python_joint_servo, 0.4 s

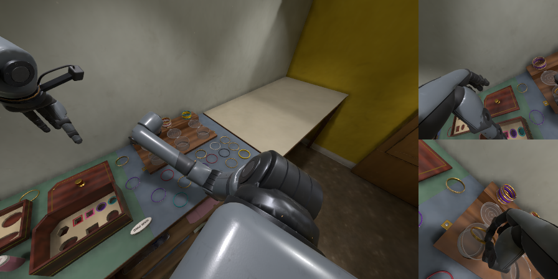R joints 24 16 -3 93 5 -92 21, 611 -308 91, -20 -2 -98, 95 -25 -18, 0, tips 18 39 106, 24 53 109, 6 44 68, -13 42 60. L joints 115 37 -85 75 -94 76 -116, 592 -79 383, 0 0 -100, -100 0 0, 96, tips 17 13 122, 29 -106 123, 6 -107 125, -18 -107 121. Torso joints 656. Base. Head -54 43. Camera 99 -67 630, 43 -59 -68, -81 -59 0
right.servo_j([0.419, 0.278, -0.051, 1.621, 0.084, -1.604, 0.369])
right.gripper.move(0.000)
right.move_thumb(0.018, 0.039, 0.106)
right.move_index(0.024, 0.053, 0.109)
right.move_middle(0.006, 0.044, 0.068)
right.move_ring(-0.013, 0.042, 0.060)
left.servo_j([2.001, 0.653, -1.485, 1.312, -1.645, 1.323, -2.024])
left.gripper.move(0.096)
left.move_thumb(0.017, 0.013, 0.122)
left.move_index(0.029, -0.106, 0.123)
left.move_middle(0.006, -0.107, 0.125)
left.move_ring(-0.018, -0.107, 0.121)
torso.move(0.656)
base.move(0.000, 0.000, 0.000)
head.move(-0.942, 0.752)

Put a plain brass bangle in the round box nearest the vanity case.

right.servo_j([0.369, 0.264, -0.065, 1.589, 0.066, -1.498, 0.385])
right.move_thumb(0.018, 0.040, 0.106)
right.move_index(0.024, 0.050, 0.108)
left.servo_j([2.001, 0.653, -1.486, 1.314, -1.646, 1.323, -2.022])
